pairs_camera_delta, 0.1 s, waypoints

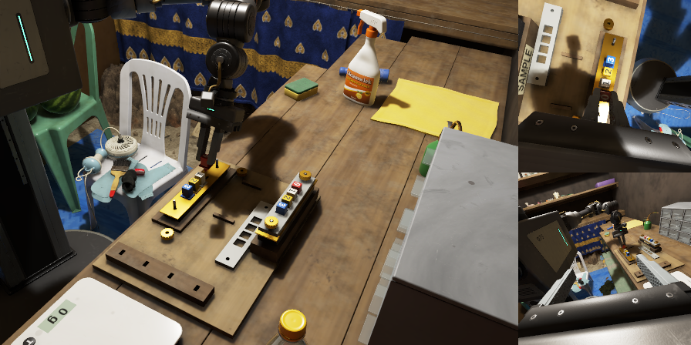R -513 -37 534, 60 -29 74, 78 43 -46, 110. L -115 -34 947, -24 94 26, -89 -32 34, 17. Camera 655, 5 -79 -61

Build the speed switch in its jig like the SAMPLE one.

R: position x=+0 y=+1 z=+0 rotation rx=+0.0 ry=+0.6 rz=+0.4 | L: position x=-1 y=+11 z=+9 rotation rx=-0.6 ry=-0.5 rz=-0.5 grip=-17
